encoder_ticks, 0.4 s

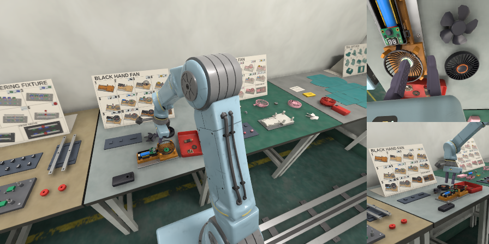R joints -6 24 6 109 0 55 72, 512 122 78, -2 22 -98, 100 8 0, 32. Torso joints 389. Base. Camera 20 158 584, 71 -24 -66, -32 -95 0
1985,2319,2113,3286,2046,2673,2868,32,389,0,0,2048

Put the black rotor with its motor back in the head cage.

1848,2429,2025,3110,1890,2752,3039,32,389,0,0,2048
